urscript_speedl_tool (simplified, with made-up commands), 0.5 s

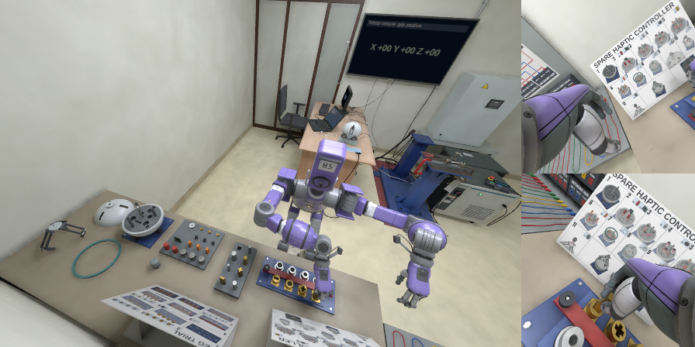R 315 908 315, 1 100 -1, -5 -1 -100, 7, tips 14 36 123, 23 56 124, 5 60 125, -10 43 56. L 568 757 266, 0 100 0, 31 0 95, 50, tips 15 -14 124, 24 -80 125, 6 -79 125, -10 -40 66. Base. Camera 1000, 3 63 78, 100 -6 0

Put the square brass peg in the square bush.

right: speedl(in_tool([0.000, 0.000, 0.015, 0.00, 0.00, 0.02]), a=5)
right: rq_move(223)
right: set_thumb([0.002, -0.038, 0.012])
right: set_index([0.003, 0.014, 0.004])
right: set_middle([0.000, 0.031, 0.013])
right: set_ring([0.000, 0.000, 0.000])
left: speedl(in_tool([0.000, 0.000, 0.000, 0.00, 0.00, 0.00]), a=5)
left: rq_move(121)
left: set_thumb([0.000, 0.000, 0.000])
left: set_index([0.000, 0.000, 0.000])
left: set_middle([0.000, 0.000, 0.000])
left: set_ring([0.000, 0.000, 0.000])
set_base([0.000, 0.000, 0.000])
